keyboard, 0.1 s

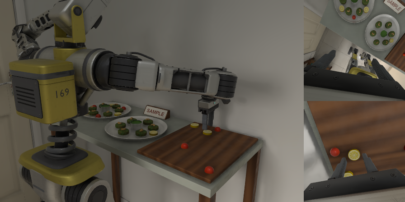R 247 408 1056, 0 100 0, -59 0 -81, 49. L -339 131 1090, 6 99 14, 92 0 -39, 110. Base. Camera 462, 0 27 96, 100 0 0

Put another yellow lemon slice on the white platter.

R> f4
